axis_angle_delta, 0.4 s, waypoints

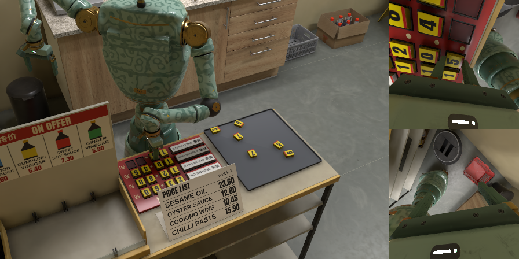R 273 -388 1100, 0 0 -100, 0 -100 0, 110. L 391 135 836, 0 1 -100, -77 -64 0, 39. Base. Camera 1574 554 2140, -72 -15 -68, -22 97 3

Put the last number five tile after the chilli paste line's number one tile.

left position: 0.0 0.0 -0.4; rotation: -0.33 -0.70 0.64 0.1; gripper: 5.4
base: 0.0 0.0 0.0
